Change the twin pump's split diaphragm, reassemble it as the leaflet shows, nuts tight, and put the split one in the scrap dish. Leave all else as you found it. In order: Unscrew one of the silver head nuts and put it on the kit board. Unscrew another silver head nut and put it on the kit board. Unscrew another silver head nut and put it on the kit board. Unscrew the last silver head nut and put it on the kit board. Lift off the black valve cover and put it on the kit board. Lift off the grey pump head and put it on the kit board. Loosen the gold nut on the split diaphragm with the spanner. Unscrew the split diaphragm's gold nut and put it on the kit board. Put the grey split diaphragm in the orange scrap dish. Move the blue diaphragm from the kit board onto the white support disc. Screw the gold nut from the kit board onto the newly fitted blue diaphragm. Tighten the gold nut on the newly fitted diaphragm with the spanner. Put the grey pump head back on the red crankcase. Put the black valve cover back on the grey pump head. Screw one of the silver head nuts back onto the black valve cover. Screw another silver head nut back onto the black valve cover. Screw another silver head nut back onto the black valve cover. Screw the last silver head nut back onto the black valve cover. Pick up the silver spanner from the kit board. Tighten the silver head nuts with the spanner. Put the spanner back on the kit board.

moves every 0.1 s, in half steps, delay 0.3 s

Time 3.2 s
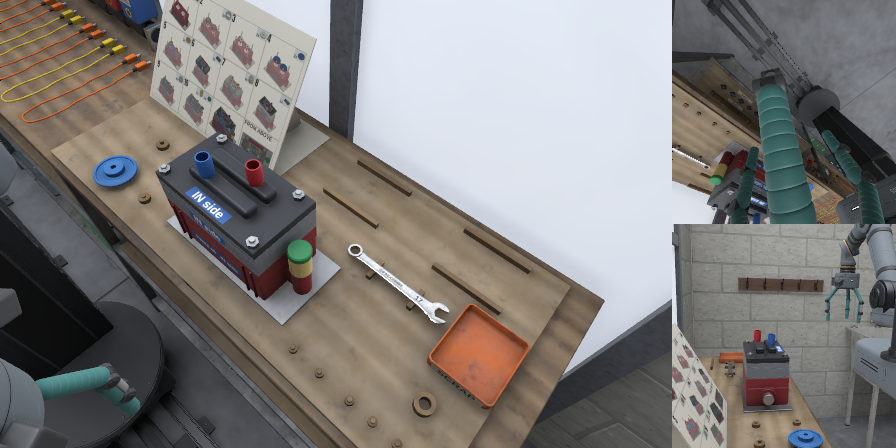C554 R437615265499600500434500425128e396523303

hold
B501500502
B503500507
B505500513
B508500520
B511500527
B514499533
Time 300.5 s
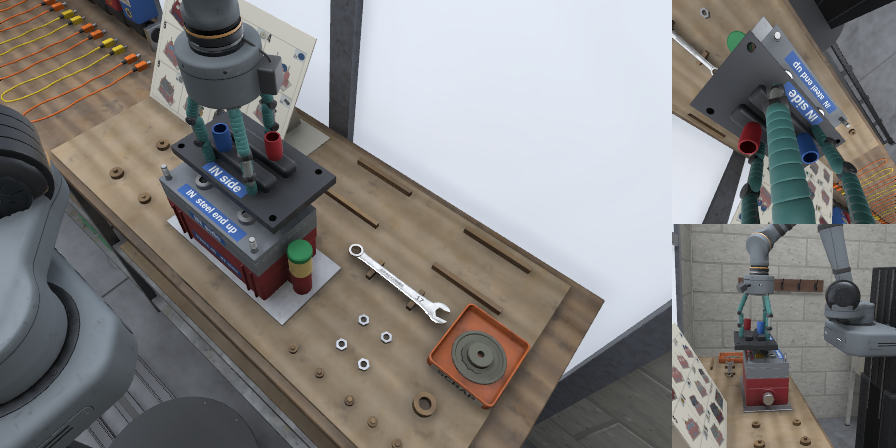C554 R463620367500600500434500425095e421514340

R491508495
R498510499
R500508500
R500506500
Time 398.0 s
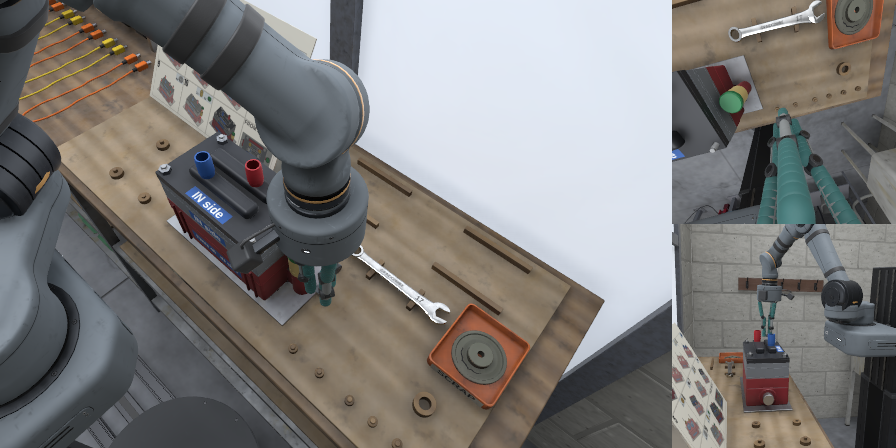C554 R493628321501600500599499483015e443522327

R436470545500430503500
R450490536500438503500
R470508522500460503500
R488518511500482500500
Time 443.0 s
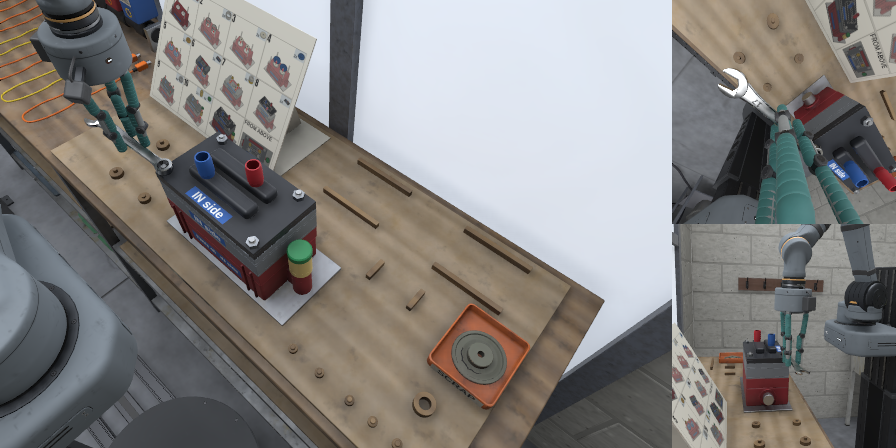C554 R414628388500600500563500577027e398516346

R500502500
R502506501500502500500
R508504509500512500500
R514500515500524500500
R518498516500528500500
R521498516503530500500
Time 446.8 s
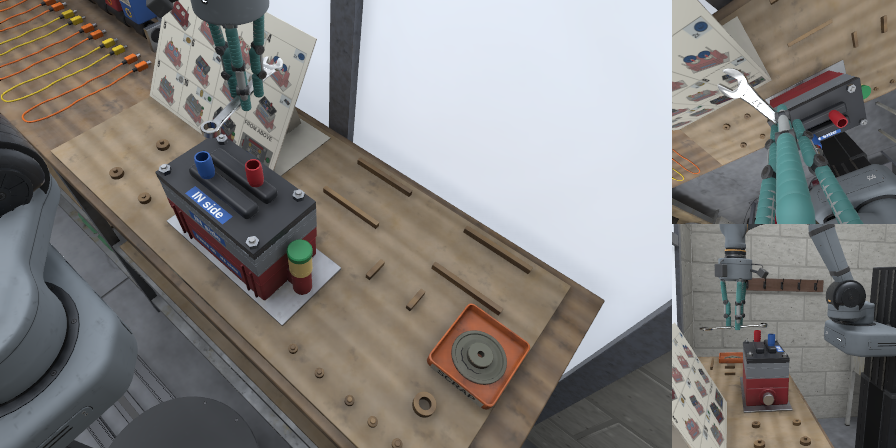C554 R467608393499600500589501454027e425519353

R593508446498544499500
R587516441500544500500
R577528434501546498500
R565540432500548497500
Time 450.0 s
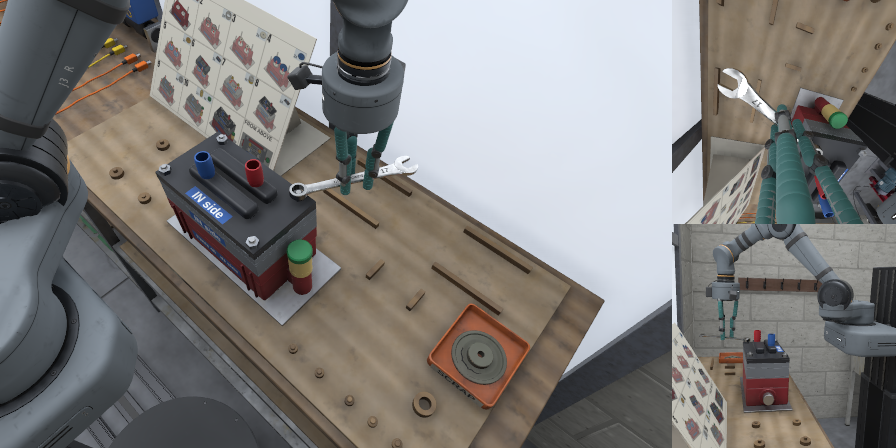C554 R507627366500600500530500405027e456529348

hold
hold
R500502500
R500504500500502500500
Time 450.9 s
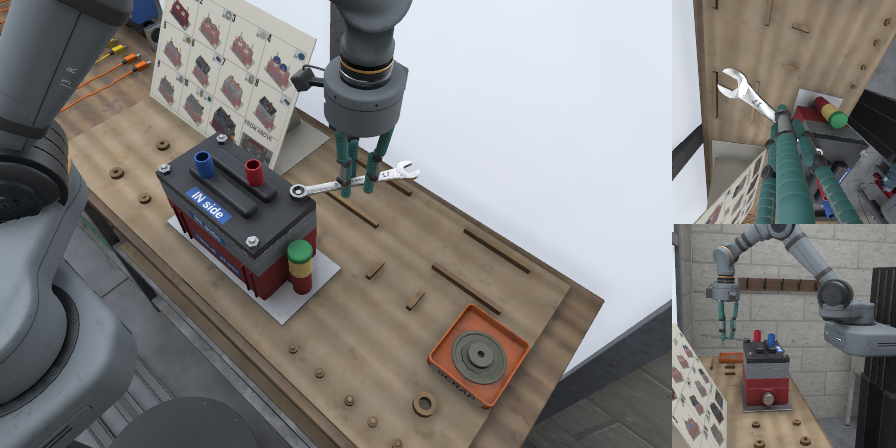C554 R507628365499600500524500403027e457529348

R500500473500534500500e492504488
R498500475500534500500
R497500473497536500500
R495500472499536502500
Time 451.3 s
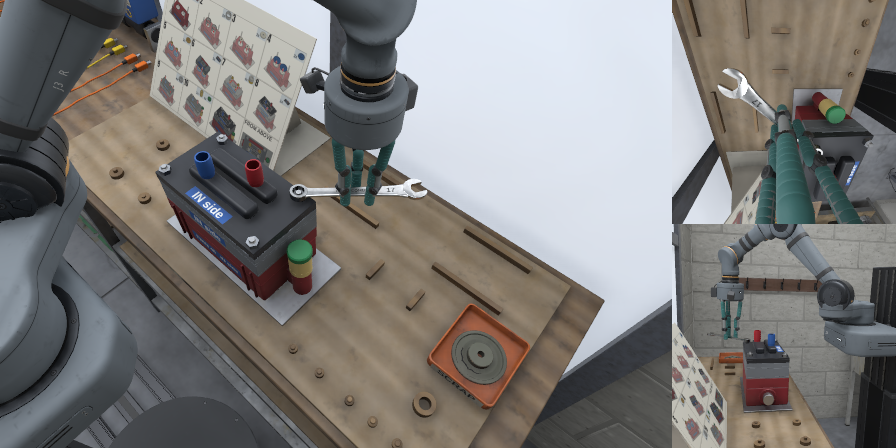C554 R508628360500600501501501400027e456529345

R493500472499536502500
R491500474499536502500
R490500472499538502500
R488500474499538502500
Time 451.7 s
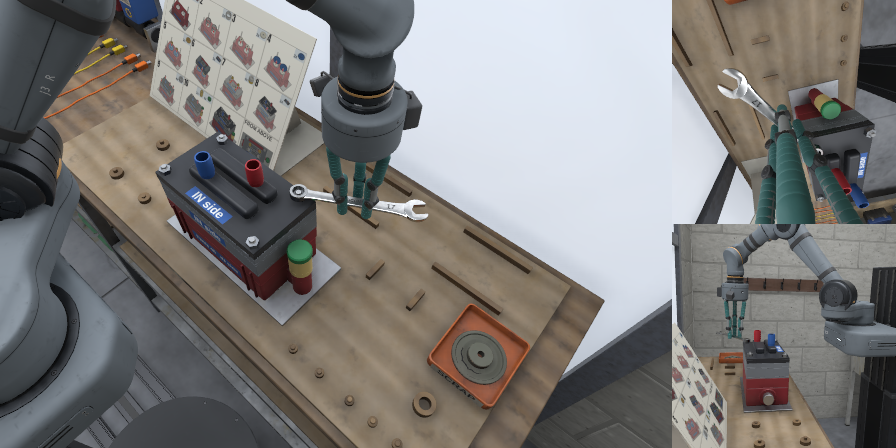C554 R507628355500600501477501403027e455529342

R487500475499534502500
R490500484499524502500
R495500490499514502500
hold
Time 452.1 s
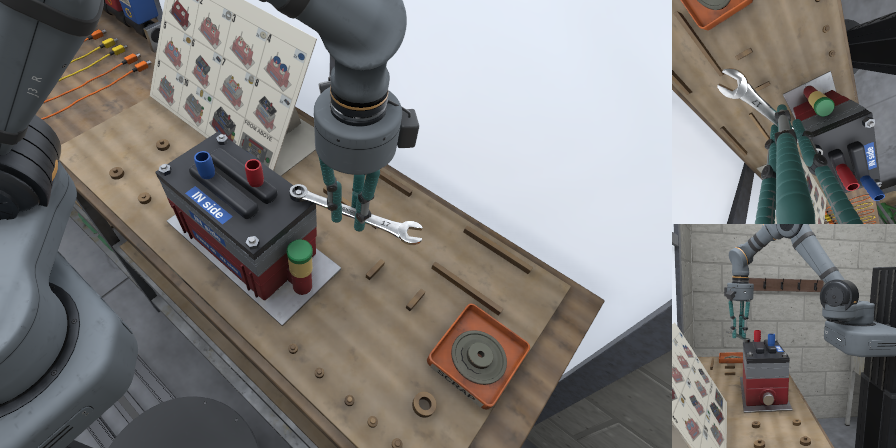C554 R505628350500600501456501410027e453527340

hold
R502500501500498500500
R505498507500490500500
R505488507500490500500
R503474503
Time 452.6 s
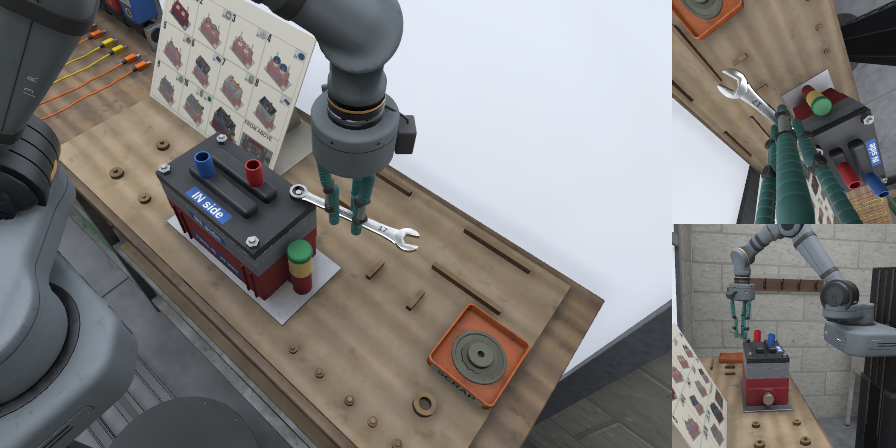C554 R504628349500600500451500413027e452527339

R504466501500500500500
R510464498500506500500
R525482493500512500500
R542506486500516500500
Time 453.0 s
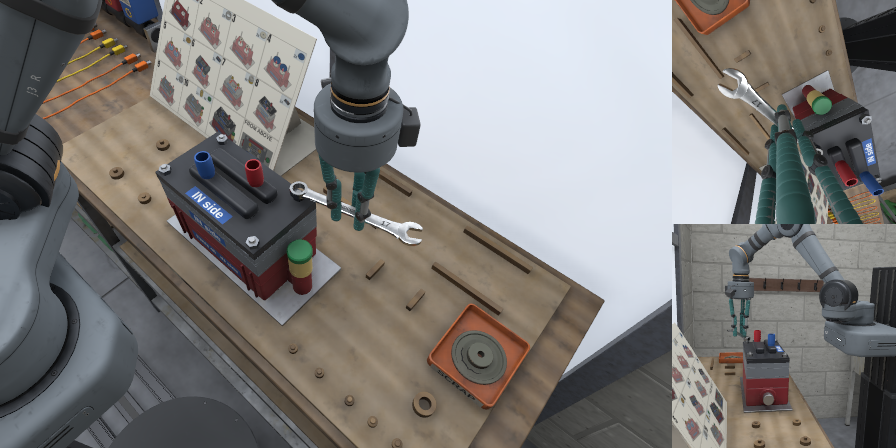C554 R505625350500600500455500411027e452526340

R554536484500518500500
R558562482500520500500
R553578485501518498500
R542586489501514498500
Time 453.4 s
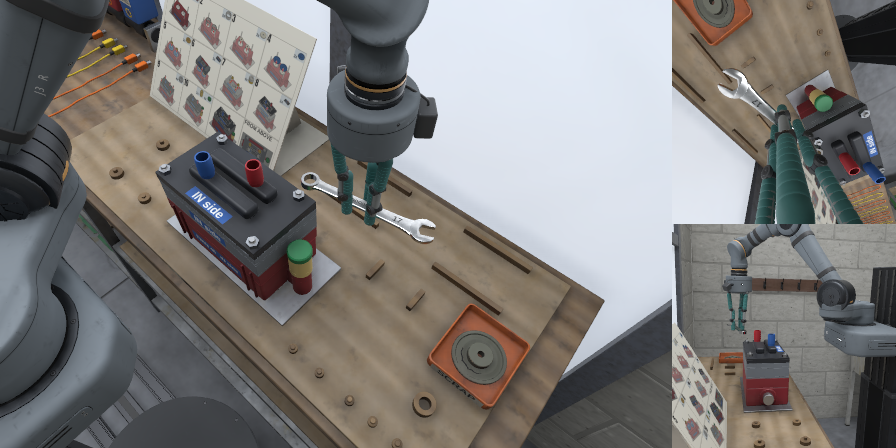C554 R510622348500600500448500414027e456527339

R529590491500512497500
R522592493500510497500e534556501
R514592496500508497500e530558502
R507586498e524554503
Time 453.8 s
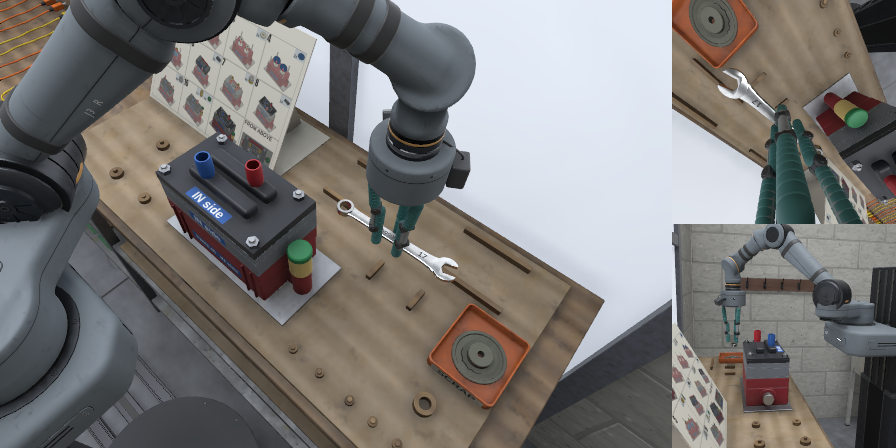C554 R521638344498600500437499422027e470537338

R503570500e516544503
R500552500501500498500
R499536502
R500524500
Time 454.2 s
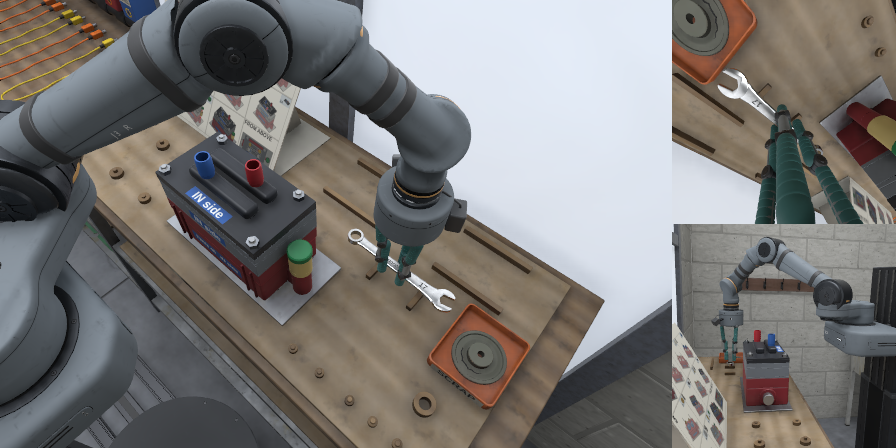C554 R525658343499600499433499426027e478549339

R500510500
hold
hold
hold
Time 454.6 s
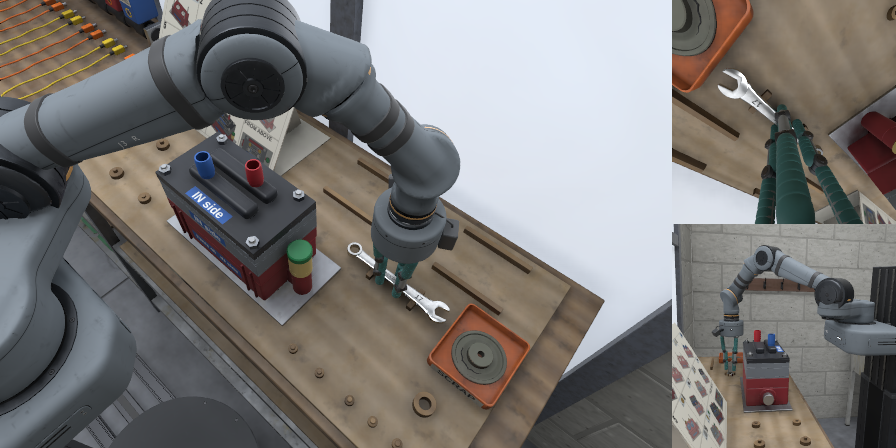C554 R525667343500600500433500426027e480555339

hold
R500498500500500500517
hold
hold
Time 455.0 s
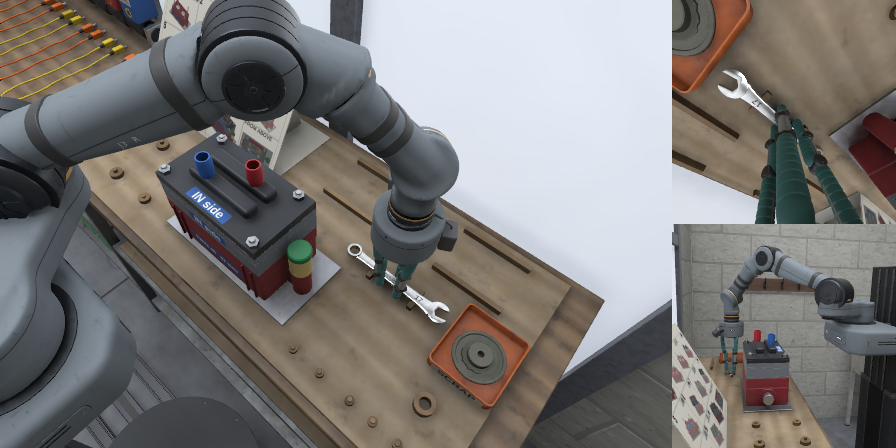C554 R525667343500600500433500426027e480555339

hold
R500500500
hold
hold
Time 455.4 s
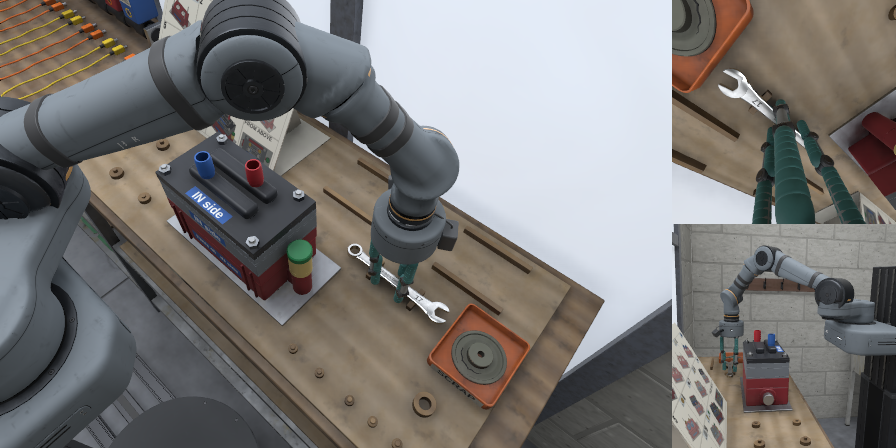C554 R525667343500600500433500426044e480555339

hold
R500480500
R500460500
R500444500
R498436499500500500506
R497420497
R495406496499500502515
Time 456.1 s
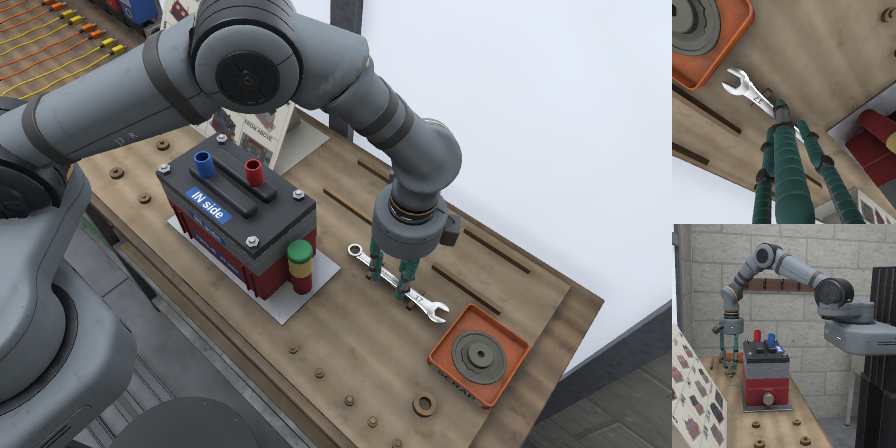C554 R525663343500600500433500426044e479552339

R492398491
R486400485502500501519
R483404480
R480416477499500502522
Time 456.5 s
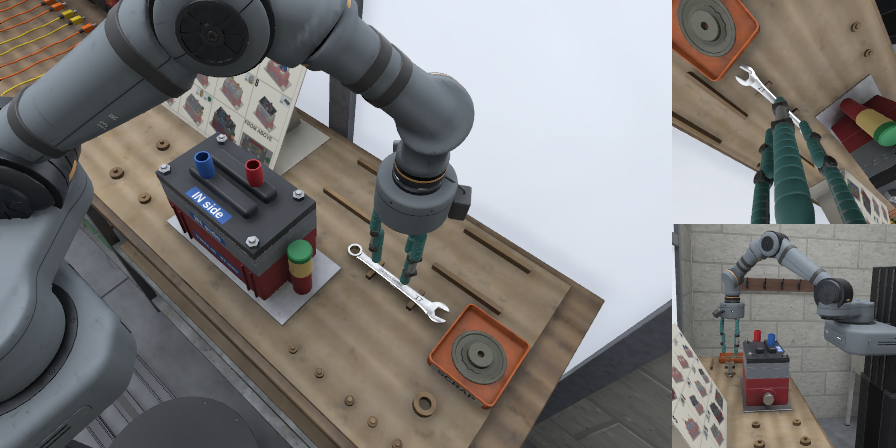C554 R525645343500600500432500426054e473541338

R480432477
R479448479499500502517
R482468481
R486484482500500503511
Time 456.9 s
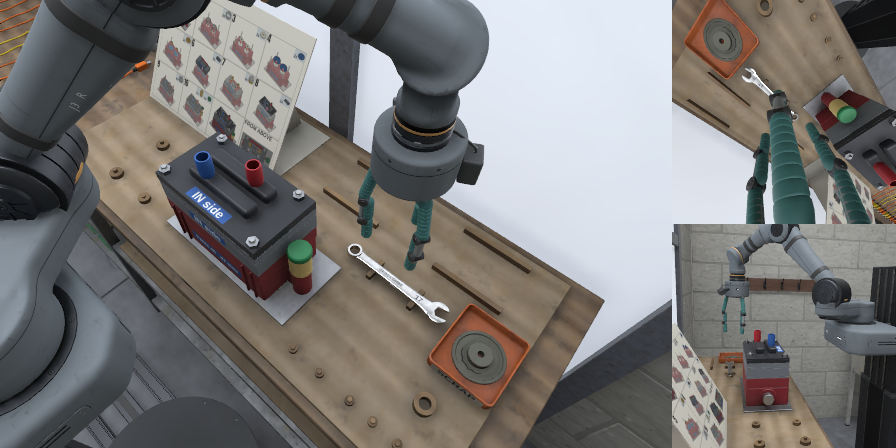C554 R521624339501600500432501426079e465530335

R491500489
R497506495
R498506499
hold
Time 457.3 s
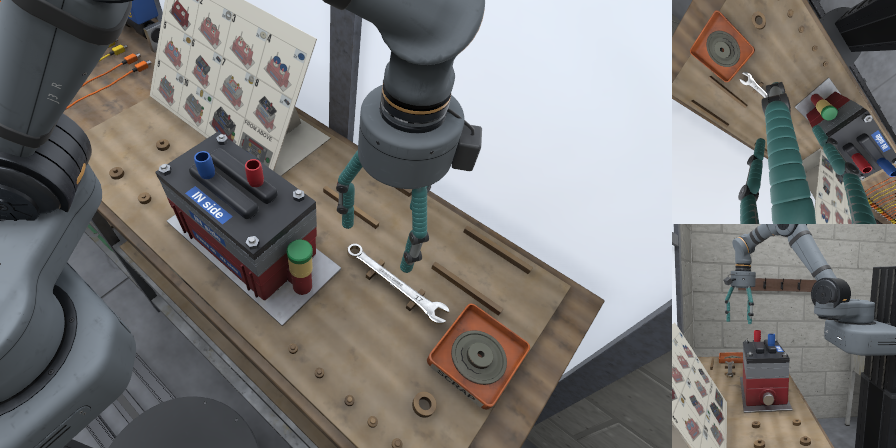C554 R517616335500600500433500426100e460525333

hold
hold
hold
hold
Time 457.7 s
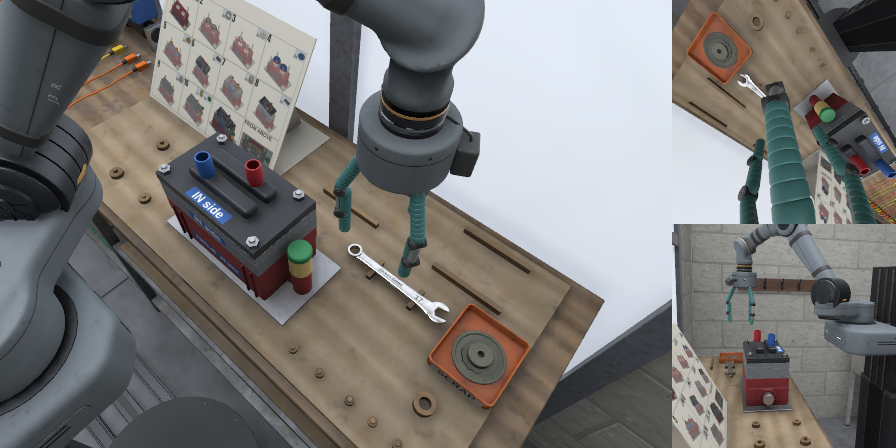C554 R516617334500600500433500426100e460525333

hold
hold
hold
hold
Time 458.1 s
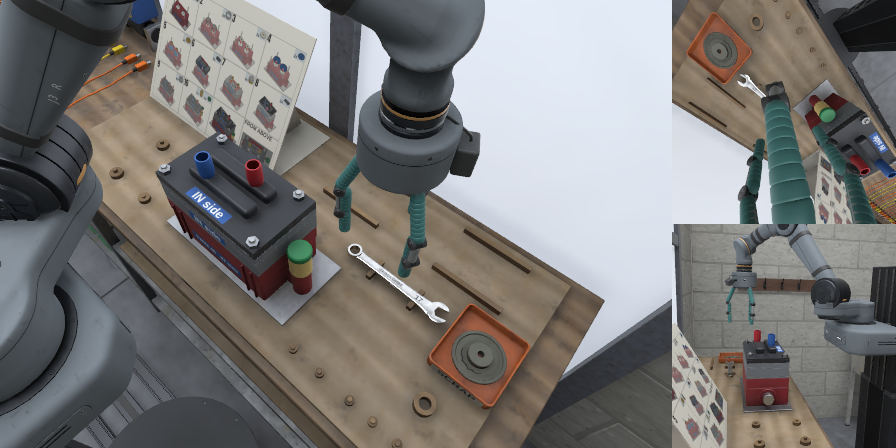C554 R516617334500600500433500426100e460525333

hold
hold
hold
hold
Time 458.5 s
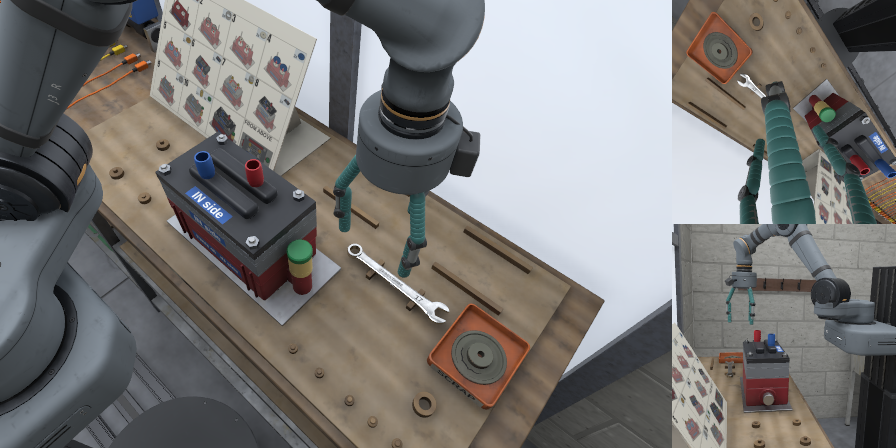C554 R516617334500600500432500426100e460525333

done
